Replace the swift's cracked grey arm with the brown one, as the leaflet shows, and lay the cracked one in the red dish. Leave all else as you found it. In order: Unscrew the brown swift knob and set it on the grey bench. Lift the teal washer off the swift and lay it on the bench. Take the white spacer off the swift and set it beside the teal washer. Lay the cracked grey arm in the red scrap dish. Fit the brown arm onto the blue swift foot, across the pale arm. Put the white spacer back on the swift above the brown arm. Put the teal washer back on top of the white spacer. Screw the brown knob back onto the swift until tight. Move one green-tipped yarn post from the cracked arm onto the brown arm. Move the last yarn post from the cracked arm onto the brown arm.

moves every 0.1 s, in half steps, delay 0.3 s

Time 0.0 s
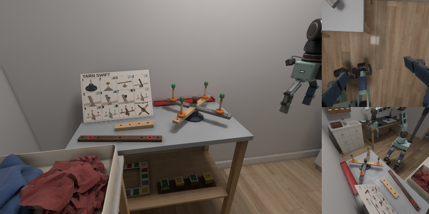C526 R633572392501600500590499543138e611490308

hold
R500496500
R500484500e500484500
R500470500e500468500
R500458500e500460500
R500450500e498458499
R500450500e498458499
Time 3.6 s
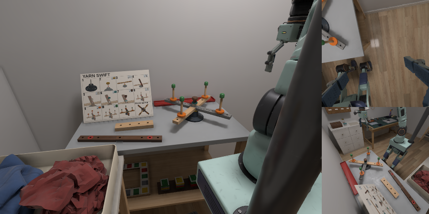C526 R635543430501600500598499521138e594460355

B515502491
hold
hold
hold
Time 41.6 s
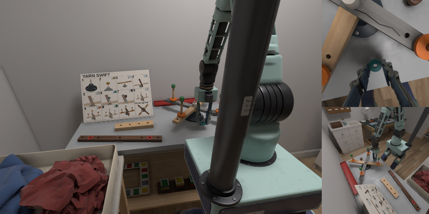C526 R554610428500600501599500514033e558463386

R501516498
R500510500
hold
hold
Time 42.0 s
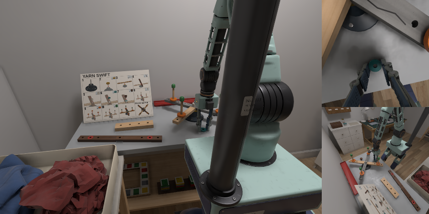C526 R554616426500600500599500514033e558466391

R500500500
hold
hold
hold
R500500500500500500515
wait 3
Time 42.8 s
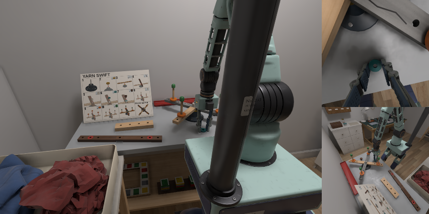C526 R554616426500600500599500514033e558466391

hold
hold
R500496500
R500486500
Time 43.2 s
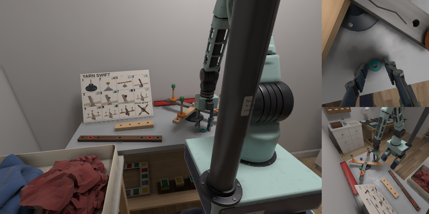C526 R554616426500600500599500514048e558466391

R500470506
R499448521
R497430537500500500497
R496426556
R493430568500500500495
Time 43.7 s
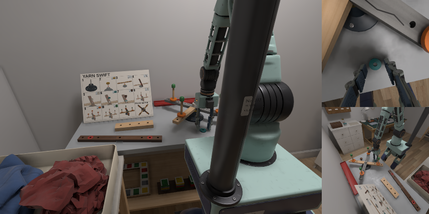C526 R554611427500600500599500514048e559463385

R490432577
R487438580500500500497
R485450584
R484472582
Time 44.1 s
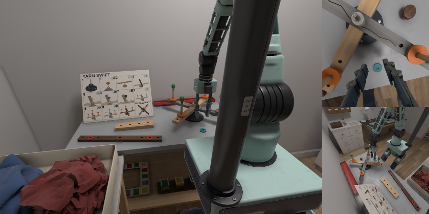C526 R553595440500600501599500514043e559460381

R484500575
R488524560
R494538532
R499540508
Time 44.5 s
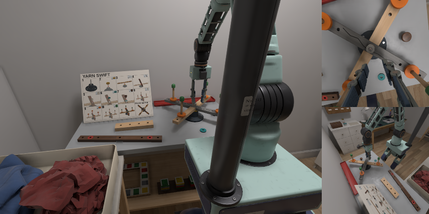C526 R550586457500600500599500514040e558465389

R500532500502502501500
R501522498500502500477
R500510500500500500500
hold
